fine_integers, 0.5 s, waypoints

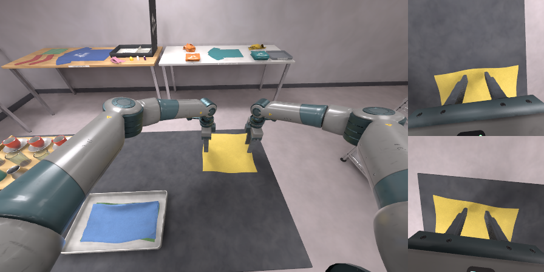R 673 -283 36, 0 0 -100, -100 7 0, 52. L 689 -45 36, 0 0 -100, 100 -7 0, 52. Base. Camera 139 -6 682, 70 -3 -72, -5 -100 0
67258,-28303,3569,21456,-22942,-53,5211,68938,-4516,3641,-22938,-21423,17,5210,0,0,0

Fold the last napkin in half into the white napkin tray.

67108,-28390,1211,21447,-22970,-39,5211,68867,-4599,1244,-22957,-21421,14,5210,6,-6,-1
